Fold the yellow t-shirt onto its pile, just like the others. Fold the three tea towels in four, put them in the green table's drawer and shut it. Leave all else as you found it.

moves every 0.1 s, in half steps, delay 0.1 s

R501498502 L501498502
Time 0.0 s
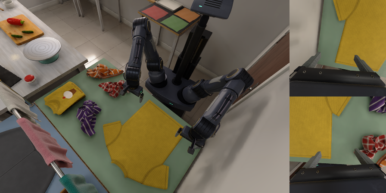C558 R493695367500600500416500554110e502620443 L569693296500600500416500554110e621623354

B500500494
B500500479
B500500462
R499500503 B500500452
B500500455
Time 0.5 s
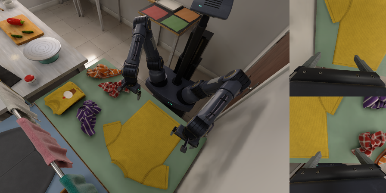C558 R487695375500600500421500562110e504620450 L557693298500600500421500562110e614623351

B500500470
hold
hold
hold
hold
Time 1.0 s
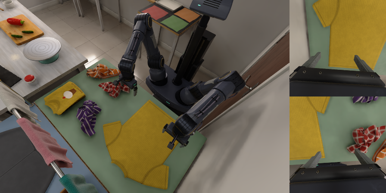C558 R484695380500600500425500566110e505620454 L550693300500600500424500566110e610623350

hold
R461494503497508506500
R420488507494516510500
R396484509492522514500
R396484509492522514500
R397482508492522514500
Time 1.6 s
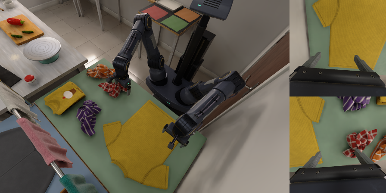C558 R469693381493600496432498574110e503620454 L550693300500600500424500566110e610623350

R398482510492522514500
R400484509492520514500
R402484508492520515500
R400484509492522515500
R398484510492522515500
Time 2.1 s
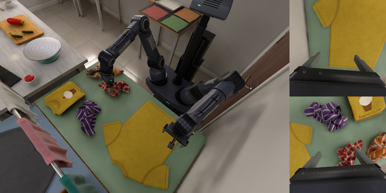C558 R442689383480598492448497585110e499622450 L550693300500600500424500566110e610623350

R400484509492520514500
R397482508490520515500
R400482509490522515500
R398482510492522515500
R400482509492522515500
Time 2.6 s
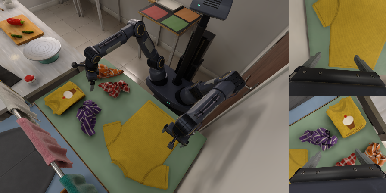C558 R416685385467594490465498594110e492627444 L550693300500600500424500566110e610623350

R405484510492520514500
R439488508494512510500
R479494502
hold
hold
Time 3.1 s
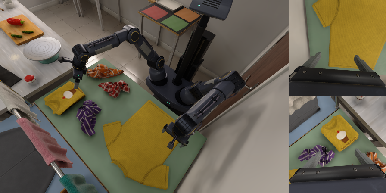C558 R400682386459591490476500597110e487631440 L550693300500600500424500566110e610623350

hold
hold
R504498503
hold
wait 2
R535504488500486500495 L500504491496500502496
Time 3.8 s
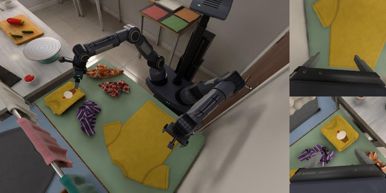C558 R400682386459590490476500597110e487630440 L550693300500600500424500566110e610623350

R567510477502470499491 L498510479496500505492
R584510470500462500500 L499512473494500506500
R583512469500462500489 L498512471494500506490
R581514470502462499500 L497512474494500506500
R583514469502462499495 L496514472494500506496
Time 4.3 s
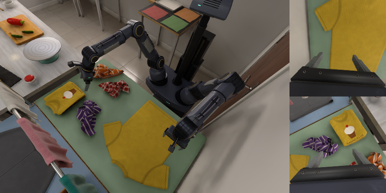C558 R417685380463591480451499587097e494625448 L549696294496600496425500566098e609624348

R582512471502462499500 L497512474494500506500
R583512473502462499496 L496512472494500506495
R584512470501462497500 L496512472494500506500
R584514470499462498495 L496514472494500506496
R584514470500462500500 L497512474494500506500
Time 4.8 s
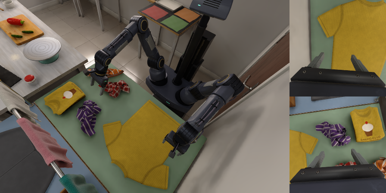C558 R438689372472591470425499566083e499622453 L548699287492599491425500566084e608625345

R583512473502462499496 L497510474494500506496
R585512472502462499500 L497510474493500504500
R582514471502462499495 L496512472493500504496
R583514473502462499500 L496512472494500506500
R583514473502462499496 L496512472494500506496
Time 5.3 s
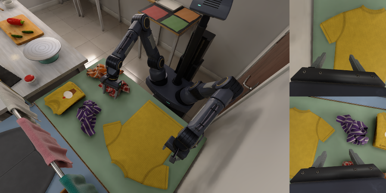C558 R461693364485592463406498534074e501621455 L547703279487598485425500566077e607627343

R583512473499462498500 L497512474494500506500
R583512473499462498496 L497512474494500506496
R582514476502462499500 L497512474494500506500
R584514475502462499495 L496512475494500506495
R583514473502462499500 L497510474494500506500
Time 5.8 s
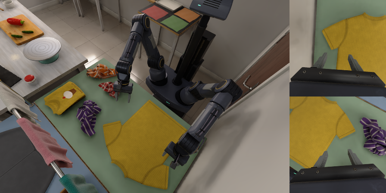C558 R481697357497592461400498504061e501621453 L546706272483597481425500566064e606629340

R583512473500462500496 L496510472494500506496
R584514475500462500500 L496512472494500506500
R587514476502462499495 L496514475494500506496
R582512476502462499500 L497512477492500507500
R582512476500462500496 L497512477494500506496
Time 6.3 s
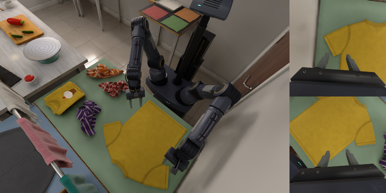C558 R502700350510593464405499470052e499622446 L545710265479595476425500566056e606631337

R582514476499462498500 L497514477493500504500
R584516475502462499496 L497514477493500504496
R584516475502466499500 L498514479494500506500
R589518475500472500500 L498516479494500506496
R590522474499484498500 L498516480494500506500
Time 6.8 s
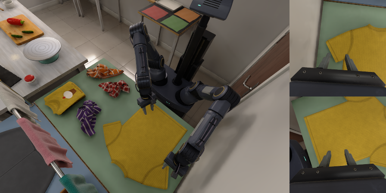C558 R524705344522593470419500441044e499625433 L544714258474592471425500566043e605634334

R592524473 L498516480496500505500
R595528469 L498518480
R596528468 L497518481498500501500
R596530468 L498518483
R595528469 L498518483
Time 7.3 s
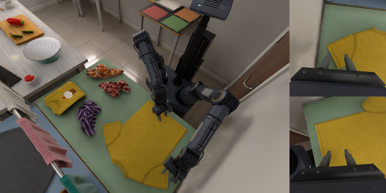C558 R548712335524593471422500437044e507627418 L544719253472591468425500566044e604637330

R596528471 L499520485
R596530471 L498522488
R593532470 L499524489
R587538471 L500524491
R579548473 L501524490
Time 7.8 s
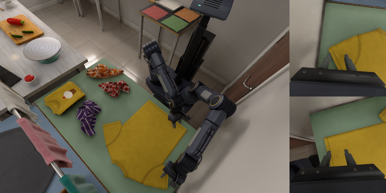C558 R573720327523593471422500437044e522632403 L543725249472591468425500566044e602641326

R569554476 L500522491
R541538487 L499514494
R514514497
hold
hold
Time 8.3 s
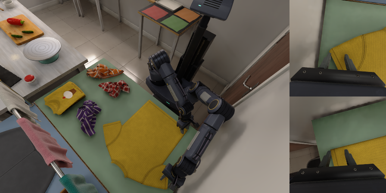C558 R584729323524593471422500438044e530637396 L543729247472591468425500566044e601644324

hold
hold
L500496504
R497498504
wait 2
R501498502
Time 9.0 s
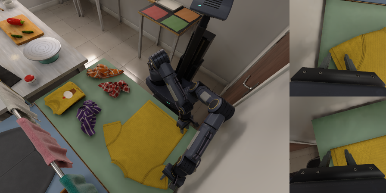C558 R584729323524593471422500437044e529637396 L543729247472591468425500566044e601643324

hold
R501502502 L499500503
R498506501 L498504501
R498512501 L498510501
R498512501 L500512500
R500512500 L500512500
R498512501 L500512500
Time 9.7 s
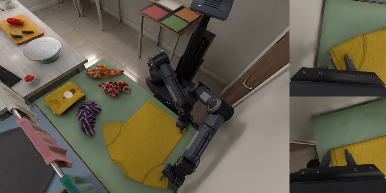C558 R584731323524593471422500437044e530638395 L543731247472591468425500566044e600645323

R498512501 L498512501
R498512501 L498512501
R500510500 L498508501
hold
hold
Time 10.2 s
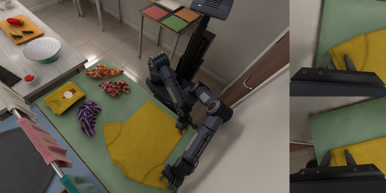C558 R584734322524593471422500437044e530639394 L543734246472591468425500566044e600646322

R499504503501500502494 L501502502500500500494
hold
hold
hold
hold
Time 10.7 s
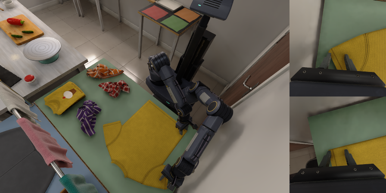C558 R583734322523593471422500437038e530639394 L543734246472591468425499566038e600646322

hold
R498504501500500500494 L499502503499500498494
R497504499 L497502504
R495504498498500501493 L496502505499500498494
R495504498 L495502507
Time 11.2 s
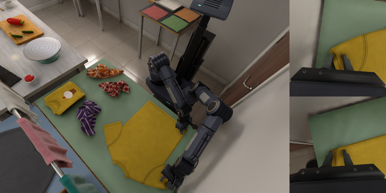C558 R583734322524593471422500437025e530639394 L542734246472591468425500566026e599646323

R496504500500500500494 L495502507500500500493
R495504498 L495502507
R493504499500500500493 L497502506500500500494
R493504499 L495502507
R493504499501500502496 L495502507500500500496
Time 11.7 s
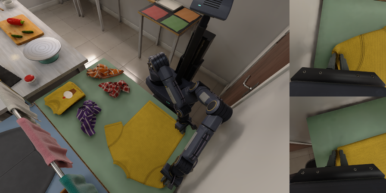C558 R582734321524592470422500437013e529640393 L542734247472590468424500566013e599645323

L493502508
R495504498501500502495 L493502508502500499495
R495504498 L493502508
R493504499 L495502507
R494504501500500500500 L495502507
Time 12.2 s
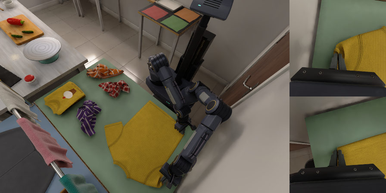C558 R581734320523593471422500437004e529640393 L540734248472591468424500565003e598645323

R494504501
R496504502
L497502504
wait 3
R496492505500500500500 L495486507498500496500
R494482506497498499500 L491468512497500495500
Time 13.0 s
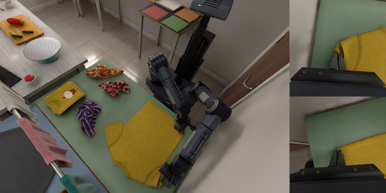C558 R581734320524593471422500437004e528640393 L540734249472591468424500566003e598645324

R493476508496498497500e479492511 L485456515496500493500
R492476511495498496500 L486456517495500491500
R491476512495498496500 L482458517495500491500
R491476512495498496500 L481454519495498491500
R489476513495496496500 L477452521495498491500
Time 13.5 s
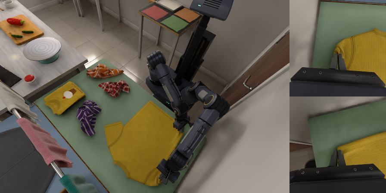C558 R579729322527591468423500436004e523637397 L536724252478591465425507565003e594639330

R487476514495496496500 L475454525494500489500
R485476515495496496500 L470456528494500489500
R484476518495498496500 L469460531493498488500
R483478518495496496500 L467462532493498488500
R481480519495496496500 L464466533494498489500
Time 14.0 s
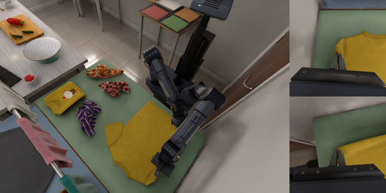C558 R575723325531589465425500434004e516634403 L529713258488591461425517564003e587636337

R481484519495496496500 L461470537494500489500
R479486520495496496500 L459476538495500487500
R477488521494496494500 L457480539493500488500
R478490523494496494500 L456486540493498488500
R478496523495496496500 L457494542493498488500
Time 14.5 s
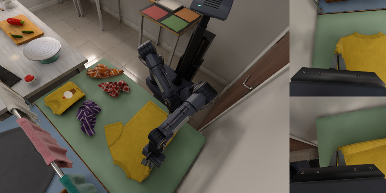C558 R570719330536585463428501431004e508632409 L519707267497590456427528562003e578635343

R480500522495496496500 L458500541493498488500
R479502520494496494500 L459508538493500488500
R479504520494496494500 L459514538493500488500
R479508520495496496500 L461520537494498489500
R481512519495496496500 L464524535494498489500
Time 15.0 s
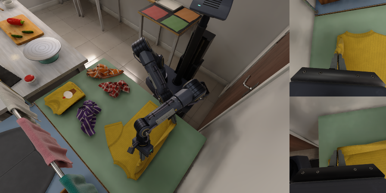C558 R564720335541582460430501429004e500632414 L507709277507587452430539560003e566639348

R483514518495498496500 L467530532494500489500
R484516516495498496500 L469534531494500489500
R485516515495496496500 L472536529494498489500
R487518514495496496500 L473536526494498489500
R489520513495496496500 L476540522494500489500
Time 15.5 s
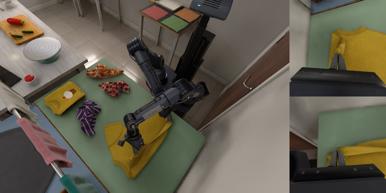C558 R559724339546579458432501427004e493635416 L499717285516584448433548557003e554647352

R492518511495496496500 L481538519495500491500
R494518510496498497500 L484536518496500493500
R493518508496498497500 L485536515496500493500
R495516507496498497500 L489534513496500493500
R495514507496498497500 L490530510496498493500
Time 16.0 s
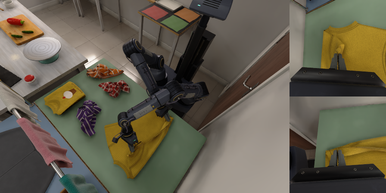C558 R557729341549575456434500425004e488639416 L494727289522580445437555555003e547655355

R498508505 L495516507
L499506503499500498500
hold
hold
hold
